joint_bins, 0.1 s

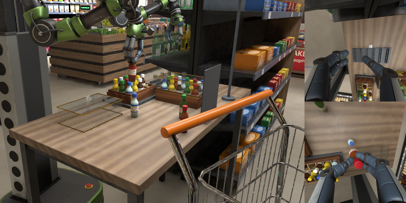R joints -20 17 103 26 -101 129, 525 -33 1083, -2 -17 -98, -19 -97 18, 4, tips 0 -10 144, 12 9 146, -12 13 146. L joints 48 30 84 29 -101 121, 483 618 1101, -15 5 -99, 93 -34 -16, 32, tips 0 26 145, 12 -24 147, -12 -24 147. Torso joints 788. Base. Camera 1004 -1033 1283, -35 88 -32, 93 37 3

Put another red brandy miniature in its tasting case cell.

118 130 131 125 126 138 0 128 128 128 128 128 128 128 128 128 128 128 128 128 128 128 66 128 128 128 128 128 128 128 128 128 128 128 128 128
